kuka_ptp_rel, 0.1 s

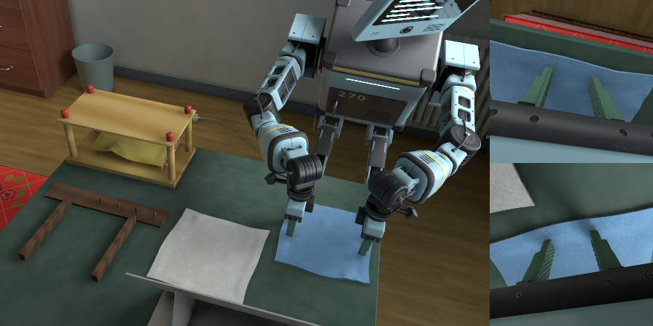R joints 112 14 -67 57 68 -100 -51, 662 -139 19, -2 -1 -100, -100 0 2, 52. L joints 119 4 -78 46 80 -92 -50, 667 60 22, -2 -4 -100, 100 -2 -2, 52. Torso joints 262. Base. Camera 1565 -93 981, -75 -16 -65, -27 96 7

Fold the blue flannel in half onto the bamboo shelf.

R: PTP_REL {A1 -0.08, A2 0.11, A3 0.04, A4 0.14, A5 -0.10, A6 0.24, A7 0.00}
L: PTP_REL {A1 -0.21, A2 0.56, A3 0.01, A4 1.18, A5 -0.19, A6 0.29, A7 0.57}
